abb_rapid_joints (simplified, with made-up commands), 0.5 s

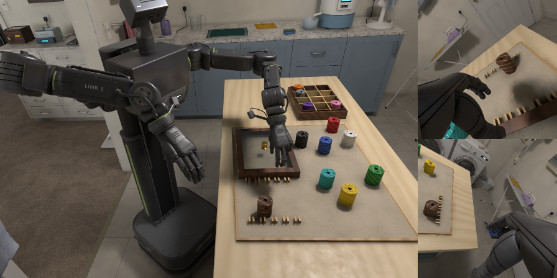R joints -23 128 28 118 91 -50 55, 503 -266 270, 0 0 -100, 100 0 0, 81, tips 13 -10 103, 18 89 104, 3 90 105, -11 90 102, -24 88 86. L joints 85 36 -89 95 71 -54 24, 577 66 115, -1 1 -100, -77 64 1, 57, tips 13 -5 104, 20 -74 105, 5 -74 106, -8 -34 55, -18 -33 50. Torso joints 730. Base. Camera 903 -594 723, -56 58 -59, 75 66 -7
T_ROB_R: MoveAbsJ [-22.5,128.1,28.3,117.6,91.1,-49.6,55.1], v10, fine, tool0;
T_ROB_R: g_MoveTo 80.6;
T_ROB_R: Set_thumb [12.6,-10.4,103.3];
T_ROB_R: Set_index [17.7,89.0,104.3];
T_ROB_R: Set_middle [3.3,89.6,105.3];
T_ROB_R: Set_ring [-10.5,89.9,102.2];
T_ROB_R: Set_little [-23.7,87.8,85.8];
T_ROB_L: MoveAbsJ [84.6,36.4,-89.5,94.7,71.4,-53.5,23.7], v10, fine, tool0;
T_ROB_L: g_MoveTo 56.8;
T_ROB_L: Set_thumb [12.9,-4.7,104.3];
T_ROB_L: Set_index [20.2,-73.8,105.4];
T_ROB_L: Set_middle [5.2,-74.3,105.5];
T_ROB_L: Set_ring [-8.1,-34.0,55.3];
T_ROB_L: Set_little [-17.5,-33.1,49.6];
Set_torso [729.7];
Set_base [0.0,0.0,0.0];

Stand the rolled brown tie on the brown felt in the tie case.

T_ROB_R: MoveAbsJ [-22.7,128.0,28.2,117.8,90.7,-49.3,55.4], v10, fine, tool0;
T_ROB_L: MoveAbsJ [83.2,9.5,-87.8,64.1,78.2,-51.4,8.5], v300, fine, tool0;
T_ROB_L: g_MoveTo 57.3;
T_ROB_L: Set_thumb [13.0,-5.0,104.3];
T_ROB_L: Set_index [20.1,-74.0,105.4];
T_ROB_L: Set_middle [5.1,-73.7,105.6];
T_ROB_L: Set_little [-17.8,-33.1,49.1];
Set_torso [731.9];
